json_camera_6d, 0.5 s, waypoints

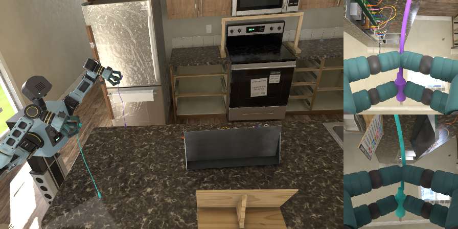R -431 76 1176, 86 40 32, -7 -54 84, 0, tips 19 -4 108, 19 6 108, -19 9 107, -19 -10 107. L -325 -217 1616, 87 43 25, 3 -54 84, 0, tips 19 4 107, 19 -6 107, -19 -10 106, -19 10 106. Base. Camera 1146, -8 -84 -54
{"right": {"position": [-0.431, 0.076, 1.176], "rotation": [-0.505, 0.745, 0.436, -0.066, -0.537, 0.841], "gripper": 0.000, "thumb": [0.019, -0.004, 0.108], "index": [0.019, 0.006, 0.108], "middle": [-0.019, 0.009, 0.107], "ring": [-0.019, -0.010, 0.107]}, "left": {"position": [-0.325, -0.217, 1.616], "rotation": [-0.500, 0.723, 0.476, 0.026, -0.537, 0.843], "gripper": 0.000, "thumb": [0.019, 0.004, 0.107], "index": [0.019, -0.006, 0.107], "middle": [-0.019, -0.010, 0.106], "ring": [-0.019, 0.010, 0.106]}, "base": [0.000, 0.000, 0.000]}

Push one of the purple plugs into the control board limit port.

{"right": {"position": [-0.430, 0.075, 1.177], "rotation": [-0.506, 0.745, 0.435, -0.065, -0.536, 0.842], "gripper": 0.000, "thumb": [0.019, 0.008, 0.097], "index": [0.019, -0.013, 0.089], "middle": [-0.019, -0.008, 0.091], "ring": [-0.019, 0.007, 0.091]}, "left": {"position": [-0.324, -0.217, 1.617], "rotation": [-0.501, 0.723, 0.475, 0.027, -0.536, 0.844], "gripper": 0.000, "thumb": [0.019, -0.008, 0.096], "index": [0.019, 0.011, 0.091], "middle": [-0.019, 0.006, 0.092], "ring": [-0.019, -0.006, 0.092]}, "base": [-0.056, 0.144, -0.108]}
